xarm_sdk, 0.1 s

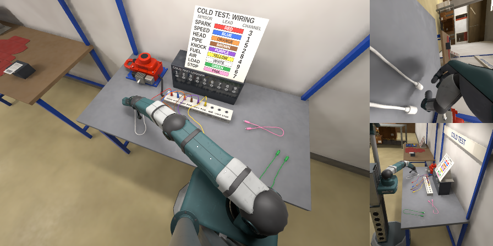R 434 730 37, 58 15 -80, -19 98 4, 13, tips 17 27 106, 17 67 108, 6 44 74. Base. Head 21 61. Camera 1 196 840, 45 17 -88, 35 -94 0
arm.set_servo_cartesian([433.5, 729.6, 37.1, 177.0, 36.4, -170.8])
arm.set_gripper_position(117)
arm.move_thumb(17.1, 27.1, 106.3)
arm.move_index(17.2, 66.9, 107.9)
arm.move_middle(6.2, 43.7, 73.7)
base.move(0.0, 0.0, 0.0)
head.move(20.7, 61.4)

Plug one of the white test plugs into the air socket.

arm.set_servo_cartesian([434.3, 730.5, 12.5, 177.4, 40.5, -167.5])
arm.set_gripper_position(115)
arm.move_thumb(16.5, 27.2, 106.3)
arm.move_index(17.2, 66.7, 107.9)
arm.move_middle(6.2, 43.6, 73.4)
